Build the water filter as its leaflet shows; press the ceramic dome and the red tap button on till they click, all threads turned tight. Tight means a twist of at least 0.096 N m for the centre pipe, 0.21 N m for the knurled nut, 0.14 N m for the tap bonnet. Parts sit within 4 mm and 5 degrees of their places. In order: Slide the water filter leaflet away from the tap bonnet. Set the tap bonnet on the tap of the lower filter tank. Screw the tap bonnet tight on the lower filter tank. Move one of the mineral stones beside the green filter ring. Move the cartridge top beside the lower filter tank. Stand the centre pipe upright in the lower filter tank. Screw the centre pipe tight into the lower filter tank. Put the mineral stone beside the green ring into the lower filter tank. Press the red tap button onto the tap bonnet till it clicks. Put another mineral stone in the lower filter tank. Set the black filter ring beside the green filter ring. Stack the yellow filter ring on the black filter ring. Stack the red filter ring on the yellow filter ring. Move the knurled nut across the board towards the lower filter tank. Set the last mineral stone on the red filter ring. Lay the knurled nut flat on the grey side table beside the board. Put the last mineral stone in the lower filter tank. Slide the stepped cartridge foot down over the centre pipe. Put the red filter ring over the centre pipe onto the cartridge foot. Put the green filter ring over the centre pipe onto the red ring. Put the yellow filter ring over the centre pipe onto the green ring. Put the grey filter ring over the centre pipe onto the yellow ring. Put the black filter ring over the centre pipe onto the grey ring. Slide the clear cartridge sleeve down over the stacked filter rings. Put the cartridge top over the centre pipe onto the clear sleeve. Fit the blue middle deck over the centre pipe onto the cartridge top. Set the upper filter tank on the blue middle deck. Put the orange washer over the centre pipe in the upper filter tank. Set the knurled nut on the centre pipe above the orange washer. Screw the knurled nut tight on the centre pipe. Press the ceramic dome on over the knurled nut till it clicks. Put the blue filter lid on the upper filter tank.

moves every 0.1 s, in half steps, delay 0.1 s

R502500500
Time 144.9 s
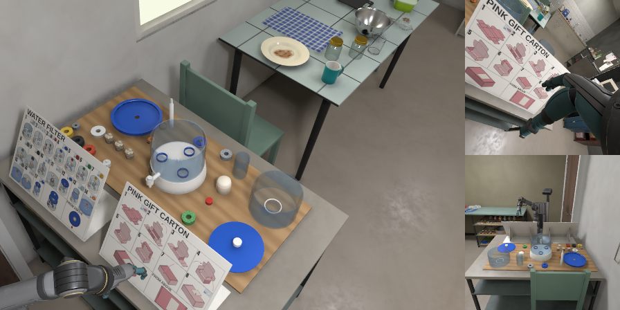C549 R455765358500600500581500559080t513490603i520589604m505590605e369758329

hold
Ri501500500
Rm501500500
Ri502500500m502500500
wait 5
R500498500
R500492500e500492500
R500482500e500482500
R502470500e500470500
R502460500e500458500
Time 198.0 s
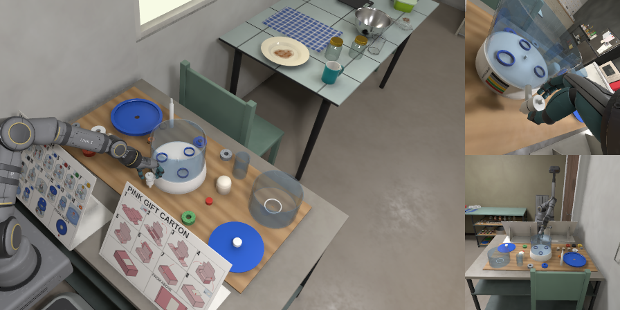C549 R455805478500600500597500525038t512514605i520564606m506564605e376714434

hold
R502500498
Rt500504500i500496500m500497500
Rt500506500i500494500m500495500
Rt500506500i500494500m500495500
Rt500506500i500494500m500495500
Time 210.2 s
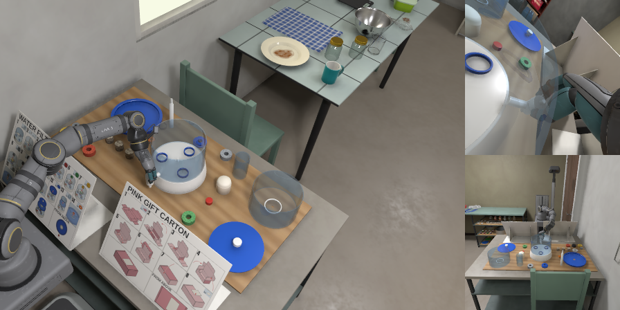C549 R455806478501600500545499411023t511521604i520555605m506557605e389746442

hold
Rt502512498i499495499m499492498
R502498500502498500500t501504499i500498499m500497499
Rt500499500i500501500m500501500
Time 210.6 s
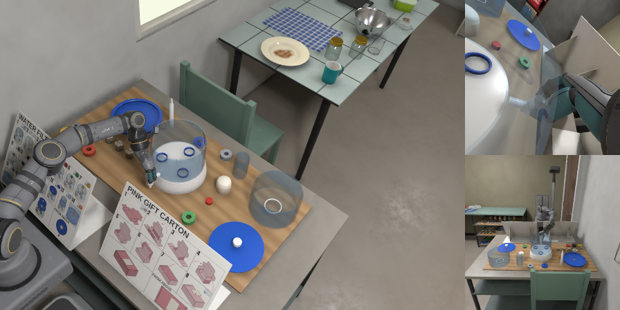C549 R455806478500600500544500410023t512520604i520556605m506556605e389746442

R500498500500494500500t500499500
R500500500500476500500t500499500i500502500m500502500
R502500498500454500500t500498500i500502500m500502500
R502500498500424500500t500495500i500506500m500507500e404464507
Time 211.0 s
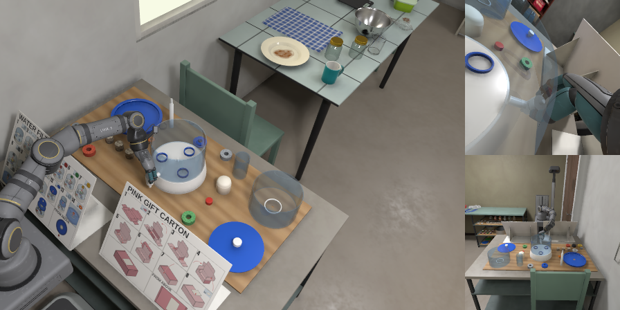C549 R455806478500600500550500413027t512518604i521558605m506559606e388745443

R502498498500402500500t501495500i500506500
R500498498500386500500t501497500
R500498498500380498500i499502500
R500498498500378498500
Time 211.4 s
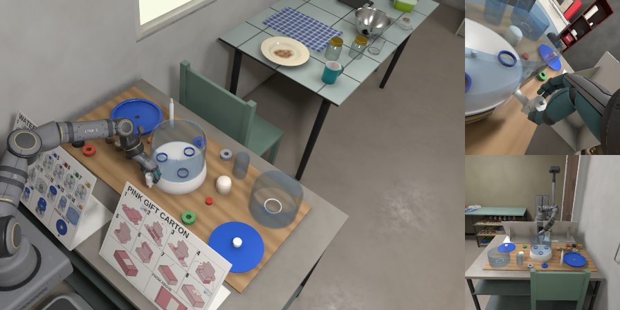C549 R455806478499600501586501449038t512514604i521564605m506565606e373738443

R502498496500380498500
R502498498500394498500
R502498498500412498500
R500498500500442498500
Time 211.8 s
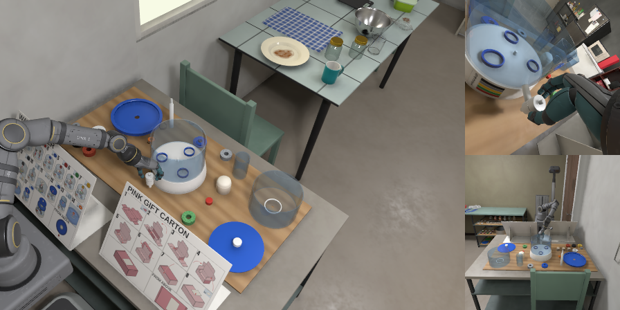C549 R455806478499600500600501508038t513514604i520564605m506565606e369723438

hold
hold
R502498500
hold
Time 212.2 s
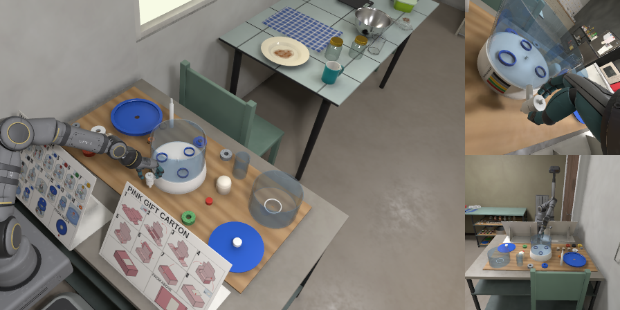C549 R454806478500600500596500527038t513514604i520564605m506565606e375715434

hold
Rt500503500i500498500m499497499
Rt500505500i500496500m499494499
Rt500505500m500495500
Rt500504500i500496500m500496500
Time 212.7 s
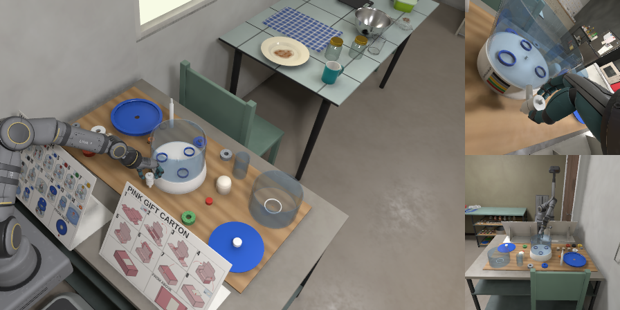C549 R455806478500600500596500527032t513517604i520561605m505561605e375715434

Rt500504500i500496500m500496500
Rt500499500i500496500m500495500
R502500500i500496500m500496500
Ri500501500m500498500
Rt501507499i500499500m500498499
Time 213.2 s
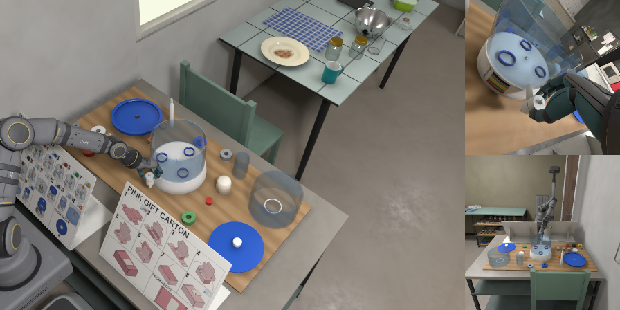C549 R455806478500600500596500527027t513517604i520557605m505556605e375715434

Rt501514497i499496499m500496498
R500500500500504500500
R502500500500522500500i500495499m500495498
R502498500500548500500t501511498i500495499
R502498500500578500500
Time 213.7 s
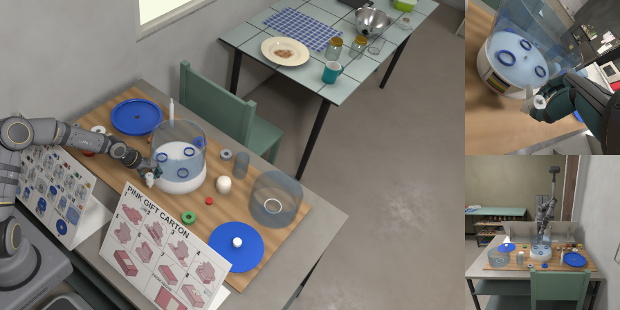C549 R454806478500600500597500524023t512520604i520557605m505556605e374716435

R502498500500600500500
R500498500500614500500
R500498500500620498500t502513497i499495499m500494499
R500500500500624498500t503515496i499494498m499494498
